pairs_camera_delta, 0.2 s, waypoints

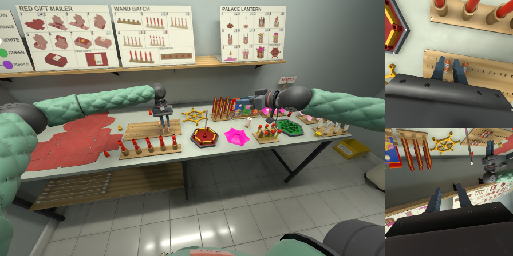R 238 -133 615, -57 -15 81, -78 42 -47, 36. L -163 -18 803, 12 87 49, -99 13 0, 21. Base. Camera 613, 0 -75 -67

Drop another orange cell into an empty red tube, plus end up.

R: position x=+0 y=+0 z=+0 rotation rx=+0.1 ry=+0.0 rz=+0.0 | L: position x=+1 y=+1 z=+32 rotation rx=-10.9 ry=-4.2 rz=+1.1 | base forward=+0 left=+0 turn_left=+0.0
